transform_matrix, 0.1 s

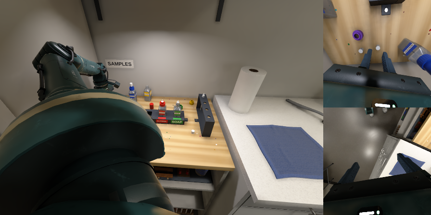R 401 -111 1240, 0 0 -100, 0 100 0, 110. L 129 785 942, 0 0 -100, -78 -63 0, 30. Base. Head 60 38. Camera 73 75 1418, 40 68 -61, 87 -50 0
right matrix: -1.000 0.002 0.001 0.401 0.002 1.000 0.002 -0.111 -0.001 0.002 -1.000 1.240; gripper: 0.110
left matrix: 0.626 -0.780 -0.001 0.129 -0.780 -0.626 0.004 0.785 -0.003 -0.002 -1.000 0.942; gripper: 0.030
base: 0.000 0.000 0.000
head: 1.046 0.658

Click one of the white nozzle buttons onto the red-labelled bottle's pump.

right matrix: -1.000 0.002 0.001 0.402 0.002 1.000 0.001 -0.111 -0.001 0.001 -1.000 1.239
left matrix: 0.626 -0.780 -0.001 0.128 -0.780 -0.626 0.004 0.784 -0.004 -0.002 -1.000 0.938
